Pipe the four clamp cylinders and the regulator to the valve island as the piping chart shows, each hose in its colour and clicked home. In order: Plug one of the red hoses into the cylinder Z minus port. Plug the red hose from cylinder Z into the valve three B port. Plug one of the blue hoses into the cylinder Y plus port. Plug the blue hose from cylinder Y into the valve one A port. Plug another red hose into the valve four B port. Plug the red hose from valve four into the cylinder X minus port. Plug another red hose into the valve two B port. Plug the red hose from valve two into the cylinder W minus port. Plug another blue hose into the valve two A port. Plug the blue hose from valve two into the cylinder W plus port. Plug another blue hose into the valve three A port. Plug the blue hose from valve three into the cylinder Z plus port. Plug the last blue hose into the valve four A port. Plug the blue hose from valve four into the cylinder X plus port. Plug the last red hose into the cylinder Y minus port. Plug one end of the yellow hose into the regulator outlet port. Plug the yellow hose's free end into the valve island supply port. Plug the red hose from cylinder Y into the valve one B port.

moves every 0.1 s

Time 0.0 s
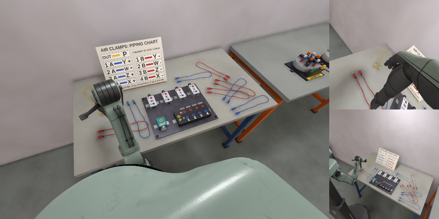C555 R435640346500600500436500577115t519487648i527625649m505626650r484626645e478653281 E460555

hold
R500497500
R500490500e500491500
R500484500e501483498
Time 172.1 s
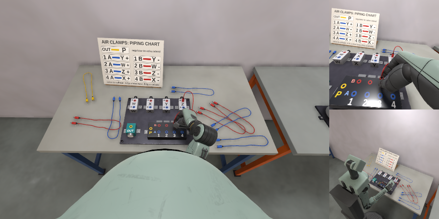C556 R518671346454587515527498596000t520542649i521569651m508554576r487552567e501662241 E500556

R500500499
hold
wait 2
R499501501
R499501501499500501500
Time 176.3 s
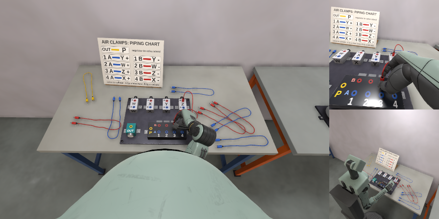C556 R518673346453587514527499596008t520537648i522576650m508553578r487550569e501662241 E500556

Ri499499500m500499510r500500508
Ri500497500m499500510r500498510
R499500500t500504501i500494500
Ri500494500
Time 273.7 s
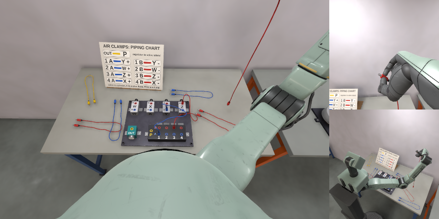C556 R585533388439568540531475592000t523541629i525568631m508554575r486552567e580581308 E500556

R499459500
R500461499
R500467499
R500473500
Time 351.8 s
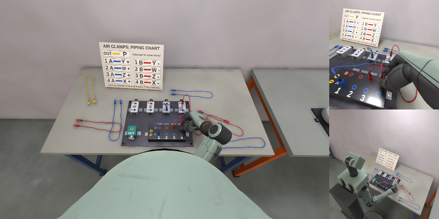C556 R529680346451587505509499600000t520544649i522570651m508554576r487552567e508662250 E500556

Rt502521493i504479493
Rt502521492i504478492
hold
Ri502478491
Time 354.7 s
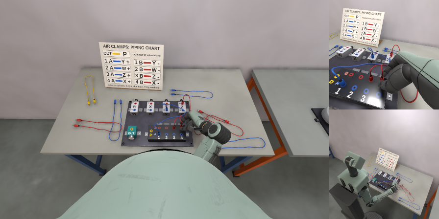C556 R528680346451587505509499600005t520539649i521574650m508552585r487549576e507662249 E500556

Ri501494500r500500504
Rt500504500i501494500
Rt500506498i501493498
Rt502519493i503481492m500500497r500500497
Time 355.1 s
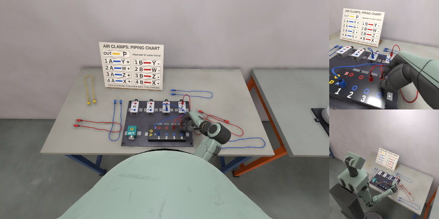C556 R528680346451587505509499600001t520541649i521571651m508553589r487548580e507662249 E500556

Rt504531486i506470485m500500496
Rt504534485i506467484r500500496
R500501500m500500496r500500496
R501502500m500500496
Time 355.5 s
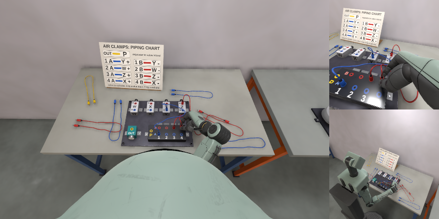C556 R528680346451587505509499600000t520544648i522569650m508553584r487549575e507662249 E500556

R501504500r500500497
R500507500m500500496r500501497
R500509500
R500510500i505467484m500500496r500501497
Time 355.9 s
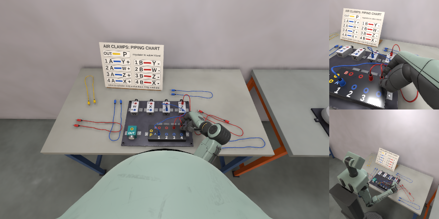C556 R529681346451587506509499600000t521544648i523569650m508553580r487549571e507662250 E500556

R500510500
Rm500501497r500501497
hold
R499506500
Rm500500499r500501499
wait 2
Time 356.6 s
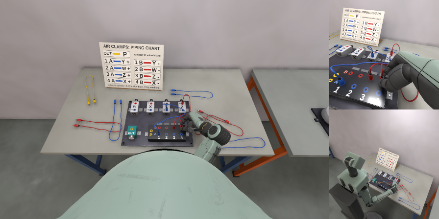C556 R529682346451587506509499600000t520544648i523569650m508554576r487551567e507662249 E500556

R500502501t501517494i502482493
R500499501t501500500i500499500r500499500
R500499501t500499500i500501500
R501499500
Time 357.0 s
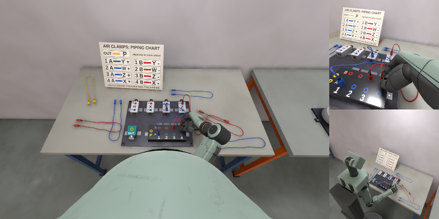C556 R529681346451587505509499600002t520541649i522571650m508554576r487551568e507662249 E500556

R501497500t500501500i500501500
R502494500t501500500i500501500
R505489500t501496499i500505499m500500501r500500501
R508484499t500493499i499507499m500500504r500499506
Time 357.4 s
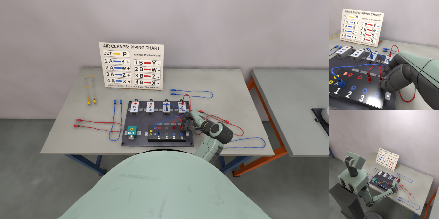C556 R530678346451587505509499600005t520539648i522574650m508554576r487550568e508662250 E500556

R511476499t500494500i499505500m500499505r500498509
R512469499t499497501m500499510r500498509
R511468499m500497506r500499506
R510471499i499500500m500499505
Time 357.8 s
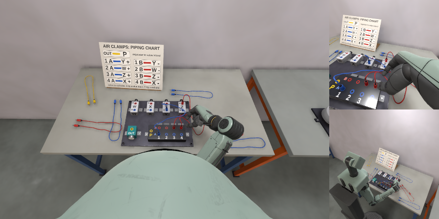C556 R535665345451587506510499600011t520535649i521578650m508552585r487548578e514661256 E500556

R508478500m499500503r500500502
R505486500
R502494500m500500503
R500498500m500501502
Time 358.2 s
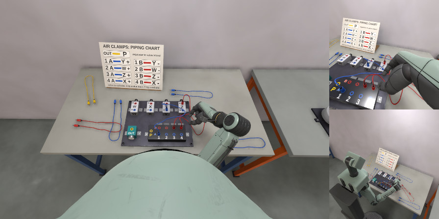C556 R537659345451587505509499600011t520535649i520578650m508552589r487548579e518660260 E500556

hold
Rm500501501
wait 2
R504500502500499498500t500501500i500499500
R509501505500499495500
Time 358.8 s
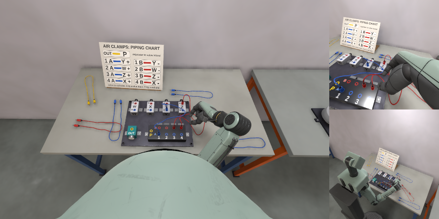C556 R538659346453588505508499600011t520535649i520578650m508553589r487548580e518660260 E500556

R515501509500498492500
R522501512499496488500
R530500516499495485500
R536498519500495483500
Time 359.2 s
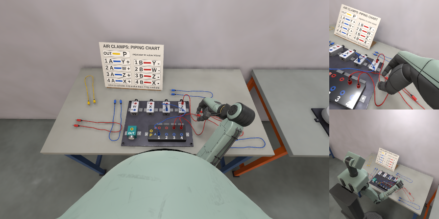C556 R550660352471596501502499600010t520536649i521577650m508553589r487548580e524657267 E500556

R540496521501495482500
R543495522501495482500
R545495523501495483500
R546496523502496483500
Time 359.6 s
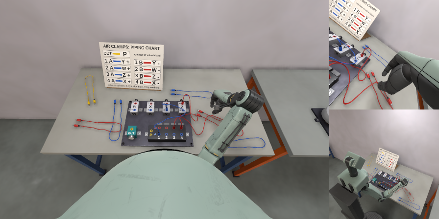C556 R571658362496600501494499600010t520536649i521577650m508553589r487548580e533652278 E500556

R544499522502496484500
R541504520502496484500
R536509517502496486500
R529514514503497488500
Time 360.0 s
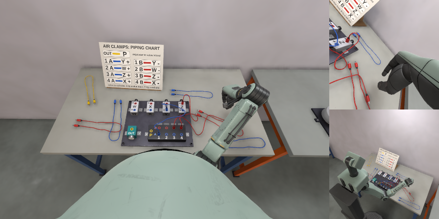C556 R589661371517598504487498599010t520536649i521577650m508553589r487548580e539647284 E500556

R522518511503498490500
R517521508502498492500
R512522506501499494500
R508523503501500496500
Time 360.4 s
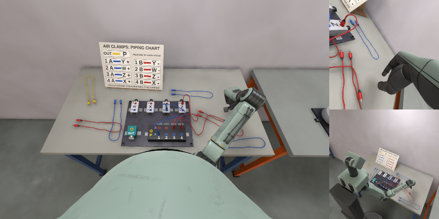C556 R597670374527596506484498599010t520536649i521577650m508553589r487548580e538648283 E500556

R505520502502500497500
R504516502501499498500
R503510501
R502506501501500499500
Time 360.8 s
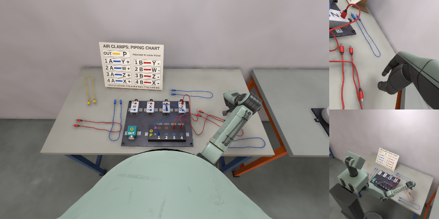C556 R599676375529595507483498599010t520536649i521577650m508553589r487548580e537649282 E500556

R501503501
R500501500
hold
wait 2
R500502498500503499500
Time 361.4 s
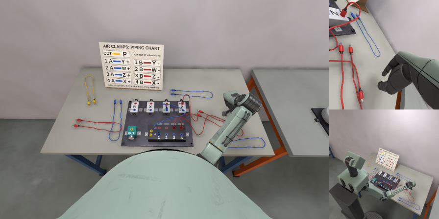C556 R599676375530595508483497599010t520536649i521577650m508553589r487548580e537649281 E500556

R500504496500506498500
R499506494500510498500
R499509492501514497500
R499512490501519495500
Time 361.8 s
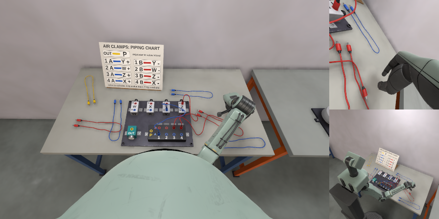C556 R599679372533594504498497600010t520536649i521577650m508553589r487548580e532652278 E500556

R500514488500522494500
R500515488499523494500
R500515488499523494500
R500515489499521494500
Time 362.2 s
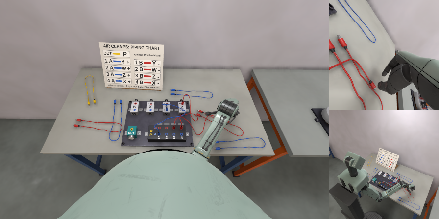C556 R600685367539592492529496596010t520536649i521577650m508553589r487548580e524656274 E500556

R500515491498518494500
R500515494498514495500
R500514496498509496500
R500513498498505497500
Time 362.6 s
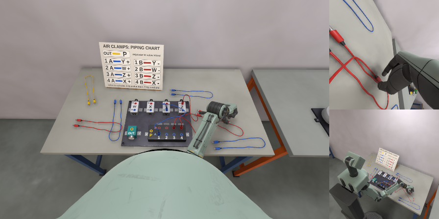C556 R600692363543588479552495585010t520536649i521577650m508553589r487548580e521656274 E500556

R499511499499502498500
R500507500499500498500
R500505500499500499500
hold
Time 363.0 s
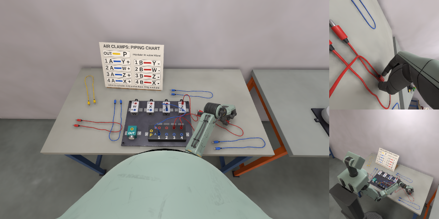C556 R600695363545586477554495584010t518536649i521577650m508553589r487548580e520656274 E500556

hold
R501504499t503499500
hold
Rt502501500i500498500
Rt502504500i501495500
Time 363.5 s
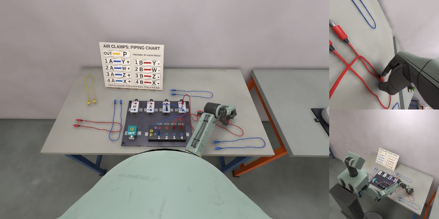C556 R600695363545586476554495584010t518536648i521577650m508553589r487548580e520656274 E500556

hold
Ri501495500
Rt502504500i501494500
Rt502504500
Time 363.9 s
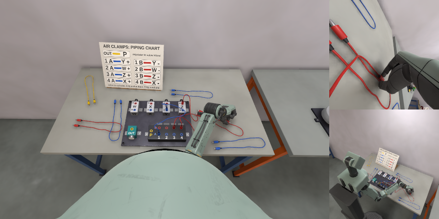C556 R600695363545586477554495584004t518539648i521573651m508553589r487548580e520656274 E500556

Ri501493499
Rt501504500i501492499
Rt501504500i501494499
Rt501506499i501492498m500500499r500500499
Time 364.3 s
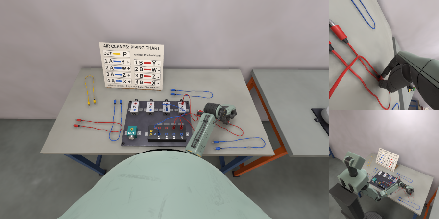C556 R600695363545586477554494584000t518542649i521570651m508553589r487548580e520656274 E500556

Rt502513496i503484495m500500496r500500497
Rt503519494i504478492r500500496
Rm500500496
Rt503518494m500500496r500500496
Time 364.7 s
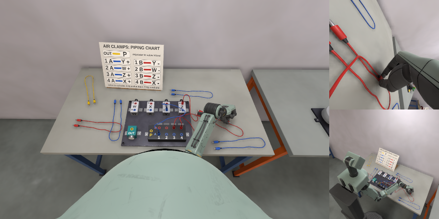C556 R600695363545586477554494584000t518544648i522569651m508553585r487548576e520656274 E500556

Rm500500496
R499502499m500500496r500500497
R499500499m500500496r500501497
R500496499
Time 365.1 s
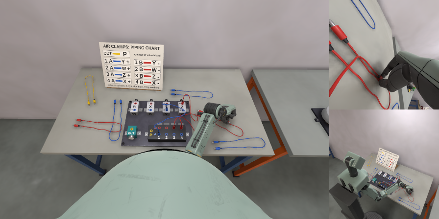C556 R600694363545586477554495584000t518544648i522568651m508553580r487548572e520656274 E500556

R500493499i503479492m500500497r500501497
R500492500t502513496i502484495m500500497r500501497
R500494500t502508498i501489497m500501497
Rr500501498
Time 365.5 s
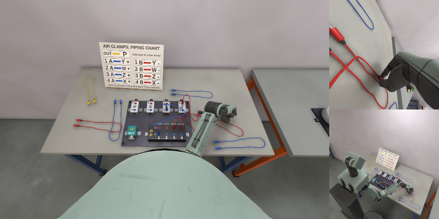C556 R600692362545586477554495584000t518543649i522568651m508553577r487550569e520656274 E500556

R500499500r500502499
hold
hold
hold
R501500503500497500500
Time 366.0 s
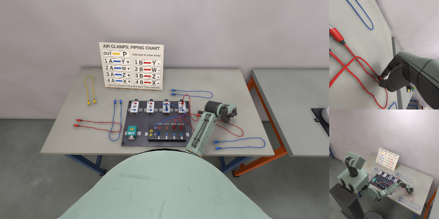C556 R600691362544586477554495584000t519542649i522567651m508554576r487552567e520656274 E500556

R503500505500494500500
R505500508500490500500
R506500511500486500500
R507501513500484500500t501512497i502488496
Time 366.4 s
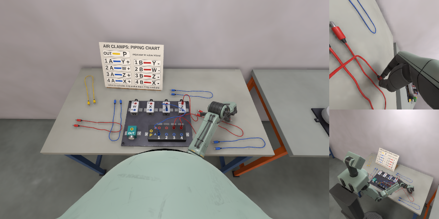C556 R601691366547586482543496590000t519542649i522567651m508554576r487552567e522656274 E500556

R508501514501482500500t501514496i502486495
R509500514501482500500t502516495i503485494
R510500514501482500500t502517494i503483493
R509501515501482500500t502519493i503482493
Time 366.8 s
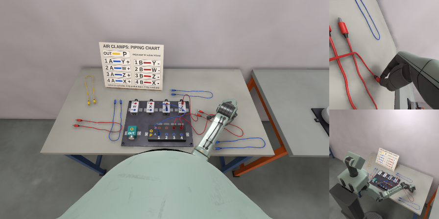C556 R605692373551586495517495598000t519547648i523562649m508554576r487552567e527654276 E500556

R509500515501482501500t503514495i503486495
R509500514500481501500t503514495i503486495
R507500511500485500500t501499501i499502501m500499514r500497512
R504500505501493500500t500501501i497502501
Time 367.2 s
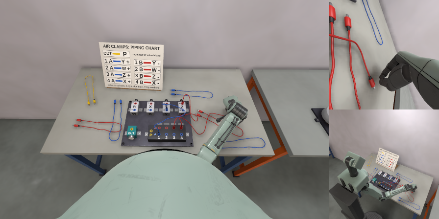C556 R609692380550586510488496599000t519548648i525561649m508553578r487551569e533651280 E500556

Ri498501501
Rt501501500
R500500501500498500500t501502499i500497499
R503503505500493500500t501498500i499502500
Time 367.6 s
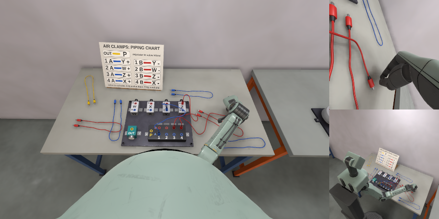C556 R610692381549586512485495599000t519547649i522563650m508553590r487549579e535651280 E500556

R506505509500489500500t501492500i499511500
R507505510500488501500t501488500i498515500
R506505508500489501500
R503502505500493500500
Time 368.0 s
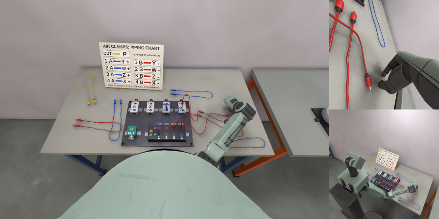C556 R612694384547586519470495595006t519538649i521574650m508553590r487549579e541647283 E500556

hold
hold
R500498499
R500494500
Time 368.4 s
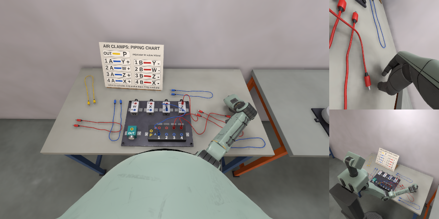C556 R613694385546586521466495594012t520534649i520577650m508553590r487549579e541646284 E500556

R501488500500501502500
R503479501498502505500
R505472502496503507500
R508470503496504510500
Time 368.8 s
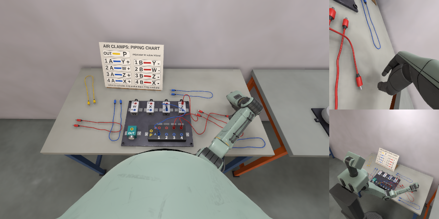C556 R613685386541590517469496595012t520534649i520577650m508553590r487549579e545643287 E500556

R508473503495504511500
R507479502496504508500
R504487501498503505500
R501495501499501503500
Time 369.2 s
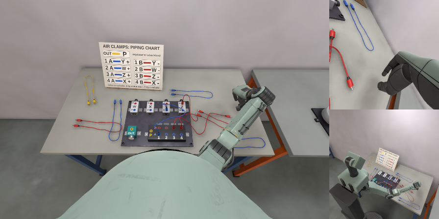C556 R616677386530595511475497597012t520534649i520577650m508553590r487549579e551637292 E500556

R500498501
hold
hold
R497502498500501498500t500501500i500499500
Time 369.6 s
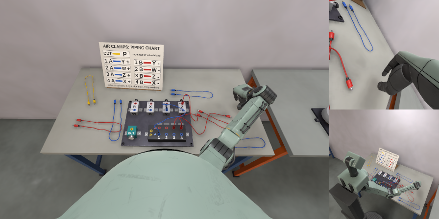C556 R616676386529595510475497597012t520534649i520577650m508553590r487549579e552636292 E500556

R495505496501503495500
R491508493502506491500
R488511490503509487500
R484515488502512483500
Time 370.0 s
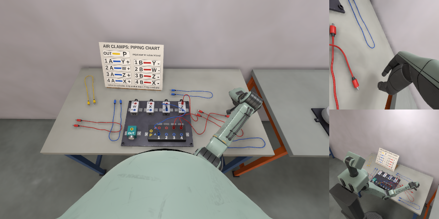C556 R612680383545589509486497599010t520535649i521577650m508553590r487549579e542645286 E500556

R483516487501513480500
R484515488501512481500
R485515489501512483500
R487514490500511484500
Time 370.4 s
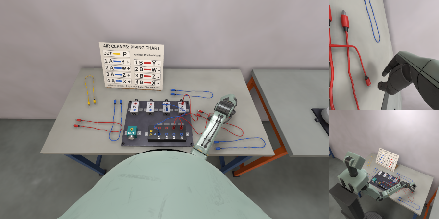C556 R606687377568574499504497600010t520535649i521576650m508553590r487549579e525654277 E500556

R488514491498509484500
R489514492498508485500
R490516494498507487500
R492516496498506488500
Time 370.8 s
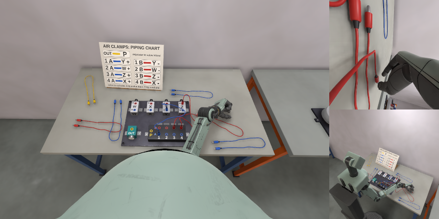C556 R603692373581558488516498599010t520535649i521576650m508553590r487549579e517657272 E500556

R495515497499504491500
R498512499499501494500
R499508500499500496500
R499506500
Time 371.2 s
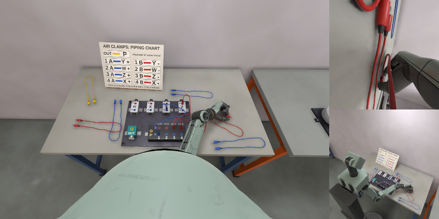C556 R602696373585550486518497598010t519535648i521576650m508553590r487549579e515658272 E500556

R500504500500500499500
R500504500
hold
Rt502500500
Ri500498500
Rt501504500i500495500
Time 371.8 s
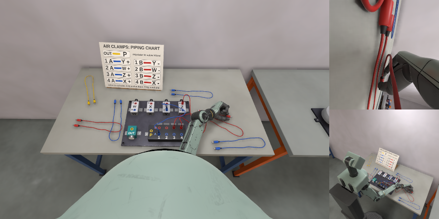C556 R602696373586549486518497598010t518535648i521576650m508553590r487549579e515658272 E500556

Ri501494500
Rt501505500i501493499
R500504499499500501500t501504500i501492499
Rt501504500i501491499
